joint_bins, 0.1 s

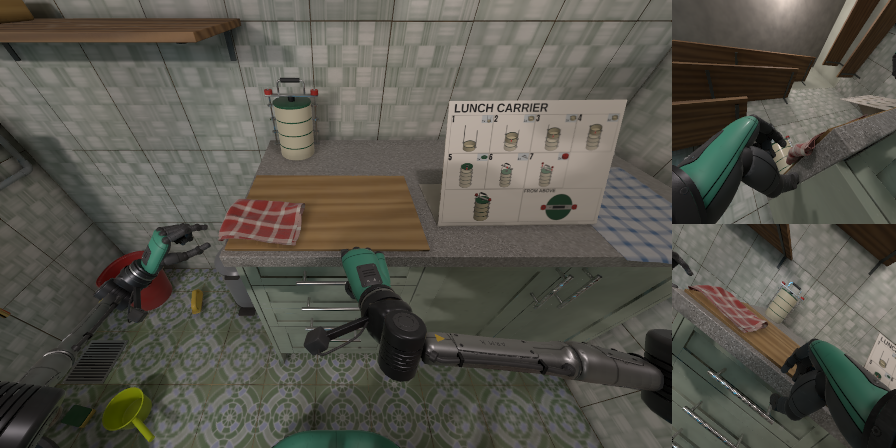R joints 45 45 -83 134 -21 -76 82, 410 -24 936, 50 12 -86, 84 17 52, 22, tips 15 21 124, 15 72 125, 6 44 74, -10 41 66, -21 39 59. L joints 26 36 -13 40 -18 84 59, 537 338 910, 64 -74 -23, -15 17 -97, 27, tips 15 -18 124, 15 -76 126, 6 -44 74, -10 -40 66, -21 -39 59. Torso joints 303. Base. Head 0 40. Camera 114 0 1363, 72 0 -69, 0 -100 0

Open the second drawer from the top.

119 135 122 123 101 137 142 68 128 127 128 128 129 128 128 128 128 128 128 128 128 128 128 128 128 128 128 128 128 128 73 128 128 128 128 128 128 128 128 128 128 128 128 128 128 128 128 128 128 128 128 128
